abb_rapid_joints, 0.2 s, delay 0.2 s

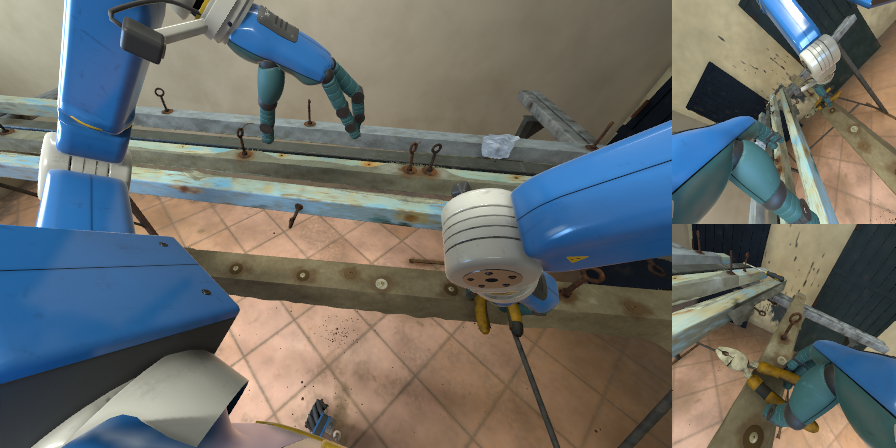R joints 137 37 -116 133 -80 74 7, 408 -73 1144, 27 14 -95, 26 -96 -7, 36, tips 15 22 124, 21 75 124, 4 70 125. L joints 45 74 12 127 108 -95 0, 399 230 1342, 20 1 -98, -50 86 -9, 96, tips 15 13 123, 21 -106 124, 4 -107 125. Torso joints 717. Camera 123 42 1509, 61 33 -72, 48 -88 0
T_ROB_R: MoveAbsJ [136.8,37.3,-115.8,133.2,-79.8,74.0,7.3], vmax, fine, tool0;
T_ROB_R: g_MoveTo 36.3;
T_ROB_R: Set_thumb [15.2,21.6,124.2];
T_ROB_R: Set_index [20.7,75.3,124.3];
T_ROB_R: Set_middle [4.2,70.4,124.8];
T_ROB_L: MoveAbsJ [44.7,73.6,11.5,126.9,108.0,-95.1,0.4], vmax, fine, tool0;
T_ROB_L: g_MoveTo 96.0;
T_ROB_L: Set_thumb [15.0,12.6,122.7];
T_ROB_L: Set_index [21.2,-105.6,124.3];
T_ROB_L: Set_middle [4.0,-106.6,125.0];
Set_torso [717.5];

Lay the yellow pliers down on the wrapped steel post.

T_ROB_R: MoveAbsJ [136.6,37.3,-115.9,133.1,-79.9,73.9,7.3], vmax, fine, tool0;
T_ROB_R: g_MoveTo 11.0;
T_ROB_R: Set_thumb [15.9,38.6,121.1];
T_ROB_R: Set_index [20.8,64.2,123.4];
T_ROB_R: Set_middle [4.2,65.4,123.9];
T_ROB_L: MoveAbsJ [44.6,73.5,11.6,126.8,107.9,-95.2,0.3], vmax, fine, tool0;
T_ROB_L: Set_thumb [15.1,12.2,122.4];
T_ROB_L: Set_index [21.3,-105.5,123.6];
T_ROB_L: Set_middle [4.1,-106.7,125.0];
